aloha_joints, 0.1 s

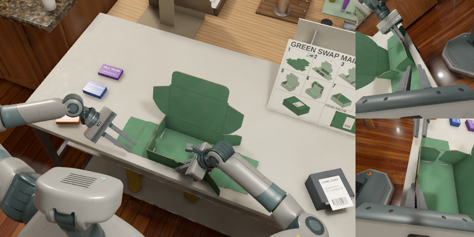R joints 62 28 -78 110 78 -63 158, 505 56 20, -6 57 -82, 99 14 2, 3. L joints 29 74 -45 123 105 -48 102, 469 248 70, 16 -74 -65, -92 13 -37, 22. Torso joints 671. Base. Camera -70 -306 1299, 49 31 -82, 52 -85 -1
[0.514, 1.289, -0.778, 2.143, 1.838, -0.839, 1.773, 0.17, 1.087, 0.496, -1.368, 1.926, 1.356, -1.097, 2.751, 0.02, 0.671, 0.000, 0.000, 0.000]

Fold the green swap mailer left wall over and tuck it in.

[0.398, 1.383, -0.733, 2.172, 1.888, -0.734, 1.313, 0.11, 1.076, 0.494, -1.373, 1.915, 1.352, -1.089, 2.742, 0.00, 0.670, 0.000, 0.000, 0.000]
